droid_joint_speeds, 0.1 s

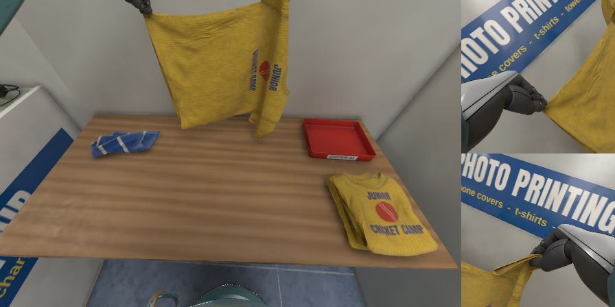R joints 112 33 -73 73 68 -52 49, 690 -137 542, 46 42 -78, 86 0 50, 0, tips 14 39 125, 22 49 125, 4 46 125. L joints 95 38 -57 78 63 -57 18, 691 205 461, 47 -18 -86, -81 30 -50, 0, tips 14 -46 124, 22 -48 125, 4 -45 124. Torso joints 326. Base. Head 0 50. Camera 139 0 578, 64 0 -77, 0 -100 0

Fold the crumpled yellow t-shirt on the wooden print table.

[0.00, 0.00, 0.00, 0.00, 0.00, 0.00, 0.00, 1.00, 0.000, 0.000, 0.000, 0.000, 0.000, 0.000, 0.000, 0.000, 0.000, 0.00, 0.00, 0.00, 0.00, 0.00, 0.00, 0.00, 1.00, 0.000, 0.000, 0.000, 0.000, 0.000, 0.000, 0.000, 0.000, 0.000, 0.000, 0.000, 0.000, 0.00, 0.00, 0.00]
